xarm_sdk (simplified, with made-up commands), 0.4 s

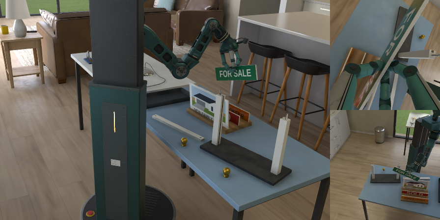R 215 -477 336, -36 -33 -87, -68 74 0, 0, tips 0 -13 151, 5 3 152, -5 3 152. Base. Camera -1541 -537 890, 89 20 -41, 24 -97 3
arm.set_servo_cartesian([215.5, -476.6, 335.7, 179.9, -29.4, -137.3])
arm.set_gripper_position(0)
arm.move_thumb(0.0, -13.1, 151.3)
arm.move_index(5.1, 2.9, 151.6)
arm.move_middle(-5.0, 2.9, 152.2)
base.move(0.0, 0.0, 0.0)

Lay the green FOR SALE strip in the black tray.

arm.set_servo_cartesian([306.5, -424.3, 320.5, 171.2, -32.8, -122.4])
arm.set_gripper_position(241)
arm.move_thumb(0.0, 17.1, 130.5)
arm.move_index(-29.9, -17.1, 115.5)
arm.move_middle(31.7, -18.4, 113.6)
base.move(0.2, 0.0, 0.0)
